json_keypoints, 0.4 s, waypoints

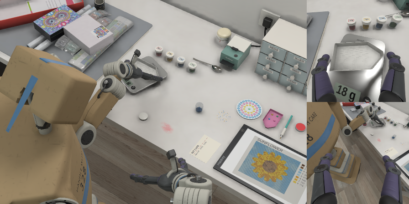R 316 -79 312, -25 74 -63, 97 24 -9, 126, tips 0 -74 146, 0 74 147. L 386 560 32, 55 53 -65, 69 -72 -1, 126, tips 0 81 142, 0 -81 143. Camera 151 -802 1501, 13 62 -77, 98 -19 1
{"right": {"points": [345.5, -168.2, 386.9, 245.4, -97.2, 318.5, 386.5, -61.7, 304.9], "thumb": [0.0, -74.4, 146.1], "index": [0.0, 73.6, 146.7]}, "left": {"points": [320.7, 495.8, 110.1, 436.8, 506.9, 31.8, 335.7, 612.3, 33.0], "thumb": [0.0, 81.3, 142.1], "index": [0.0, -81.3, 142.8]}}

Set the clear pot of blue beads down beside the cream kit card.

{"right": {"points": [345.5, -168.2, 386.9, 245.5, -97.2, 318.5, 386.6, -61.7, 305.0]}, "left": {"points": [321.3, 496.2, 145.3, 437.4, 507.3, 67.0, 336.3, 612.7, 68.1], "thumb": [0.0, 81.2, 142.2], "index": [0.0, -81.8, 142.6]}}
